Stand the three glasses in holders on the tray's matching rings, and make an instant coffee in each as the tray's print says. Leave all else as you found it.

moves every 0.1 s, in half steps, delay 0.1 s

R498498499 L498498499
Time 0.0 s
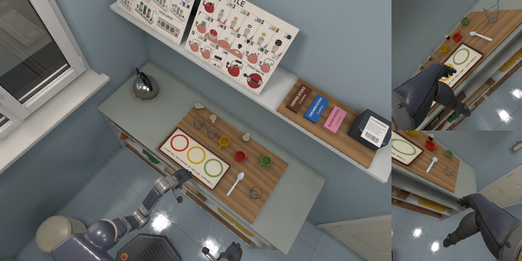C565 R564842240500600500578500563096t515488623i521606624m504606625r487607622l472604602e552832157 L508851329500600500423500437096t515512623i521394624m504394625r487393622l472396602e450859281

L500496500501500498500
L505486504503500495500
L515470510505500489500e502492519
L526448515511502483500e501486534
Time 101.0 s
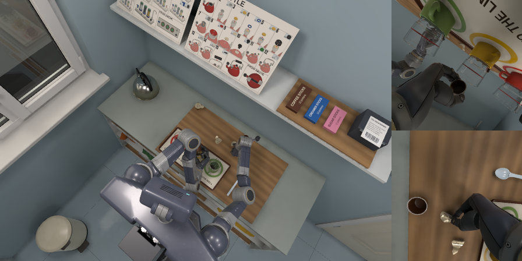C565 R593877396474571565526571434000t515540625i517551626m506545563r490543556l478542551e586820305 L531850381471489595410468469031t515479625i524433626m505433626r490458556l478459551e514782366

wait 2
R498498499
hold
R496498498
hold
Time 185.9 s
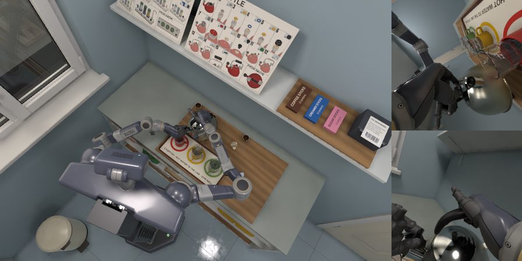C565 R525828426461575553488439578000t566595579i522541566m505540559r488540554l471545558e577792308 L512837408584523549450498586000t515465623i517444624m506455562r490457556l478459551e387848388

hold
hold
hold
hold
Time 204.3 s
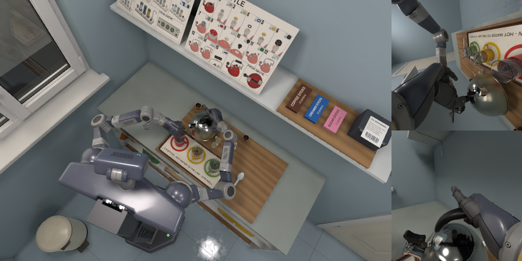C565 R540835432435564541508452588000t567595579i522541566m505540559r488540554l471545558e565834314 L507826404570557543451494587032t515486625i515421626m506456574r490460566l478461560e390824405

Re504492502
Re504494502
Re503494504
Re504492502
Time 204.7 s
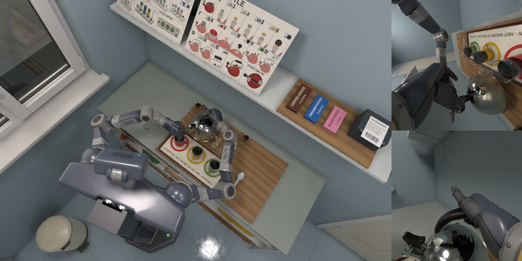C565 R540835432435564541508453588000t567595579i522541566m505540559r488540554l471545558e565834314 L507826404570557543451494587032t515486625i515421626m506456574r490460566l478461560e390824405

Re504492502
Re504492502
Re503494504
Re503494504
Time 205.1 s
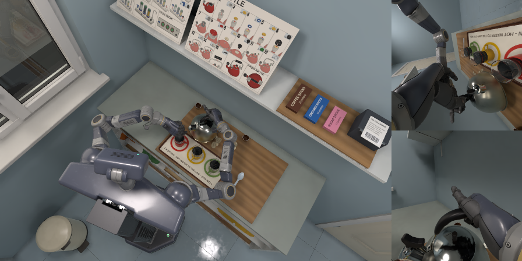C565 R540835432435564541508453588000t567595579i522541566m505540559r488540554l471545558e565834314 L507826404570557543451494587032t515486625i515421626m506456574r490460566l478461560e390824405

Re504492502
Re504492502
Re504492502
Re503494504
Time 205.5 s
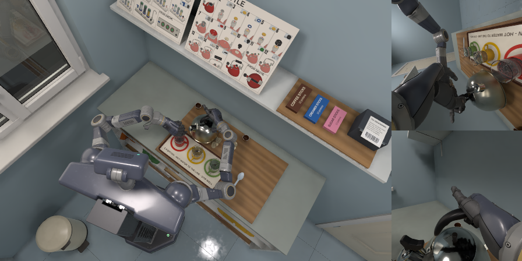C565 R540835432435564541508453588000t567595579i522540566m505540559r488540554l471545558e565834314 L507826404570557543451494587032t515486625i515421626m506456574r490460566l478461560e390824405

Re504494502
Re504492502
Re504492502
Re503492504
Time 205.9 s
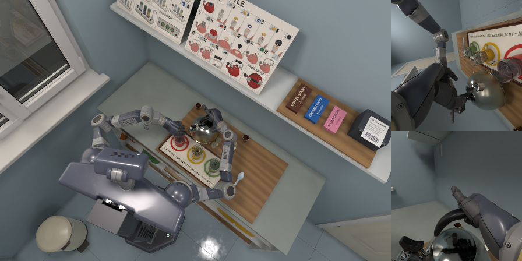C565 R540835432435564541508453588000t567595579i522540566m505540559r488540554l471545558e565834314 L507826404570557543451494587032t515486625i515421626m506456574r490460566l478461560e390824405

Re503494504
Re504492502
Re504492502
Re504494502
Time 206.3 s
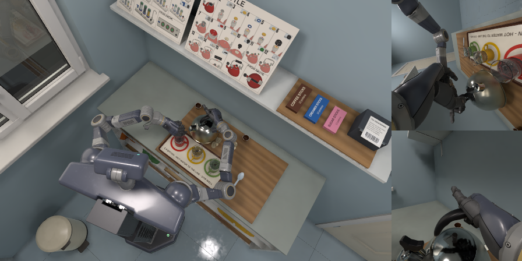C565 R540835433435564540508453588000t567595579i522540566m505540559r488540554l471545558e565834314 L507826404570557543451494587032t515486625i515421626m506456574r490460566l478461560e390824405

Re503494504
Re504492502
Re504492502
Re504494502
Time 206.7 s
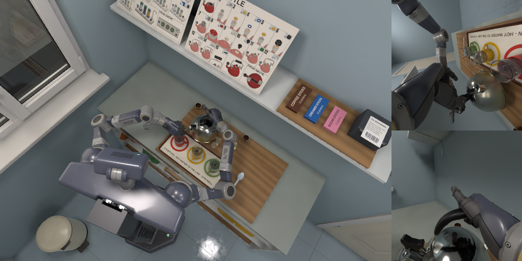C565 R540835433435564541508453588000t567595579i522540566m505540559r488540554l471545558e565834314 L507826404570557543451494587032t515486625i515421626m506456574r490460566l478461560e390824405

Re503494504
Re504494502
Re504492502
Re504492502
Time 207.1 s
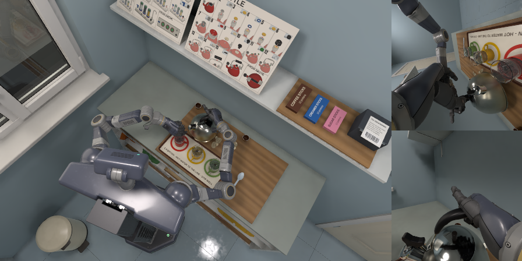C565 R540835433435564541508453588000t567595579i522541566m505540559r488540554l471545558e565834314 L507826404570557543451494587032t515486625i515421626m506456574r490460566l478461560e390824405

Re504494502
Re503494504
Re504492502
Re504492502
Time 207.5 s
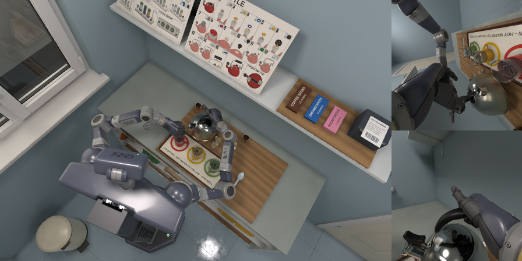C565 R540835433434564541509452588000t567595579i522541566m505540559r488540554l471545558e565834314 L507826404570557543451494587032t515486625i515421626m506456574r490460566l478461560e390824405

Re504492502
Re503494504
Re504494502
Re504492502
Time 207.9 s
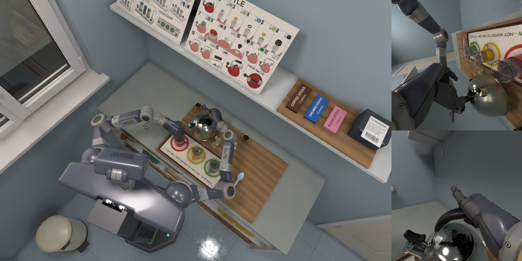C565 R540835433434564541509452588000t567595579i522541566m505540559r488540554l471545558e565834314 L507826404570557543451494587032t515486625i515421626m506456574r490460566l478461560e390824405

Re504492502
Re503492504
R498494499e503492504 L495498497
R510490503e505486507 L483494498488492501500
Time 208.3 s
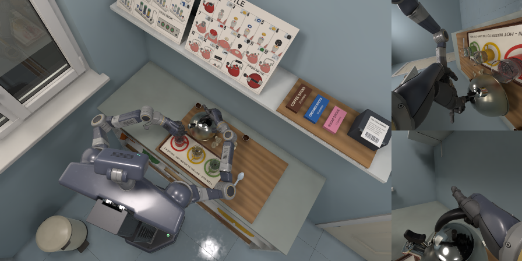C565 R540835433434564541508452588000t567595579i522541566m505540559r488540554l471545558e565834314 L507826404570557543451494587032t515486625i515421626m506456574r490460566l478461560e390824405

R522484504496502498500e507482512 L470488497477482502500
R531478504498508499500e509482504 L459484498467476499500
R534478499497514501500e511484492 L449482500459472498500
R534476490496520500500e514484476 L444480502455468501500
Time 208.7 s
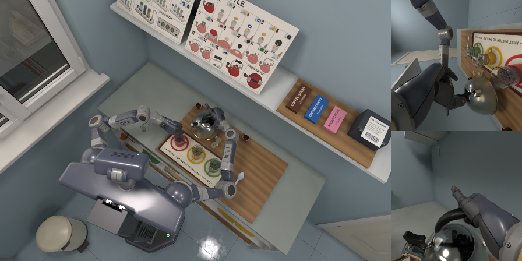C565 R545833434436564542511453587000t567595579i522541566m505540559r488540554l471545558e566832315 L501825404565564541441507581032t515486625i515421626m506456574r490460566l478461560e385825404

R528474478496524500500e518480462 L445480500455468501500
R525474472496530500500e524472451 L445482498455468501500
R525476472496534498500e526460446 L445482500455468501500
R522478473496534500500e530442448 L447482503457470501500
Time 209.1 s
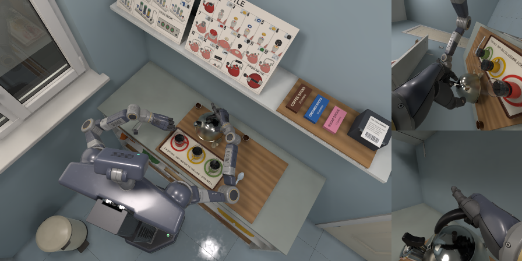C565 R552829431444564553527454585000t567595579i522541566m505540559r488540554l471545558e569829306 L489821404555577532424531557032t515486625i515421626m506456574r490460566l478461560e376827399

R523478471496532503500e529434454 L450484502460470500500
R520476472496530503500e516462468 L453486501462472501500
R519476474497530501500e499504479 L453486500462474500500
R519476476497530501500e486536489 L453486501462474500500
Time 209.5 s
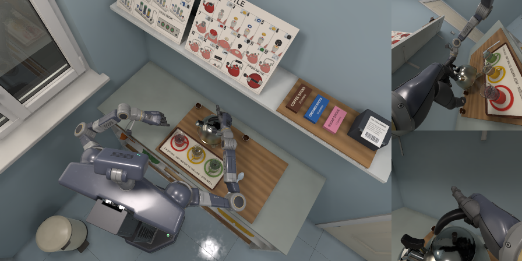C565 R558826426459565564547455576000t567595579i522541566m505540559r488540554l471545558e574819296 L478818405549585518414544526032t515486625i515421626m506456574r490460566l478461560e367828393

R521476475496532503500e479550497 L450486502460472500500
R523474471496534503500e480544504 L445484502457468501500
R522474473497534501500e485534508 L442484501455468501500
R520476477497530501500e488524512 L442484501455468501500
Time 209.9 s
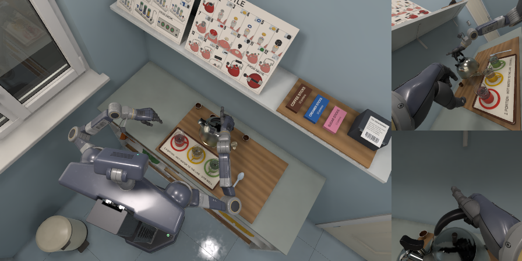C565 R563822420474565572565456563000t567595579i522540566m505540559r488540554l471545558e569830294 L467815405547588501412547491032t515486625i515421626m506456574r490460566l478461560e359828387

R517482479496526503500e493516510 L443486503454468502500
R514484480495522502500e498506513 L443486503455468501500
R511482483497518501500e501500512 L444484502455468501500e465484467
R509484486497516501500e502498510 L444484502455470501500e467480468
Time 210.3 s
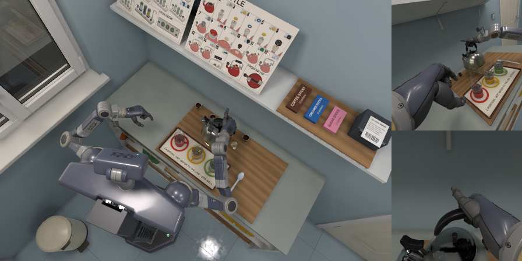C565 R568819416489565575576457548000t567595579i522540566m505540559r488540554l471545558e566835296 L455812405549585482419537455032t515486625i515421626m506456574r490460566l478461560e351826379

R507488490497512501500e502496510 L450488502460472500500e472484471
R503490493496508503500e504496506 L458490500469476500500e476486475
R499492493e507494503 L468492498478484500500
Re504494500 L477494498484490501500
